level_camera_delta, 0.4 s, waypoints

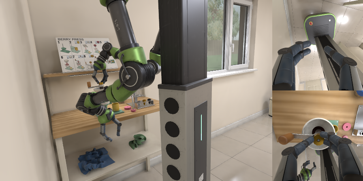R -266 123 1113, -10 99 13, 81 0 58, 18, tips 0 -18 144, 12 14 146, -12 20 147. L -146 382 775, 26 97 -2, 81 -20 54, 34, tips 0 26 145, 12 -25 146, -12 -25 146. Base. Camera 1255, -1 18 98, 100 7 0

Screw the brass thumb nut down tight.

R503499497500500500507t500496500i500505500m500504500 L500499500500500500501t500500500i500500500m500500500 B500500500
